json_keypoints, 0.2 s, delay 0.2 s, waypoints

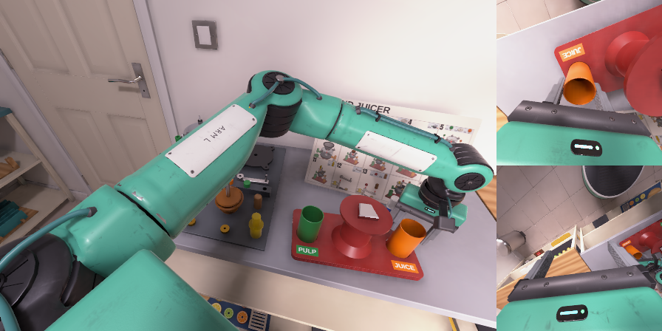R 360 -390 381, 0 0 -100, 0 100 0, 110. L 612 -85 85, 0 -1 -100, 7 100 -1, 55. Base. Head 36 40. Camera 123 48 566, 62 45 -64, 59 -81 0
{"right": {"points": [360.7, -390.1, 500.5, 360.5, -454.7, 380.3, 360.4, -324.7, 380.7]}, "left": {"points": [611.6, -84.2, 204.5, 614.3, -48.2, 84.1, 608.8, -122.7, 84.9]}, "base": [0.0, 0.0, 0.000], "head": [0.630, 0.698]}

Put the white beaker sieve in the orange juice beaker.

{"right": {"points": [360.9, -389.6, 500.5, 360.9, -454.4, 380.4, 360.7, -324.4, 380.6]}, "left": {"points": [611.7, -85.7, 204.5, 615.7, -37.6, 84.6, 607.8, -133.1, 84.3]}, "head": [0.629, 0.698]}
